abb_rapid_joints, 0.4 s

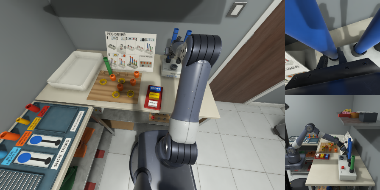R joints 6 46 66 0 23 0, 756 -78 146, 70 -8 -71, -11 -99 0, 31. Torso joints 480. Base. Head 0 56. Camera 13 153 643, 56 0 -83, 0 -100 0
MoveAbsJ [6.4,46.1,65.8,0.2,23.2,0.1], vmax, fine, tool0;
g_MoveTo 31.0;
Set_torso [479.5];
Set_base [0.0,0.0,0.0];
Set_head [0.0,56.0];

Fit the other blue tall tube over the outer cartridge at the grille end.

MoveAbsJ [6.5,46.8,66.2,0.2,22.2,0.1], vmax, fine, tool0;
g_MoveTo 26.4;
Set_base [-0.1,-0.1,0.0];
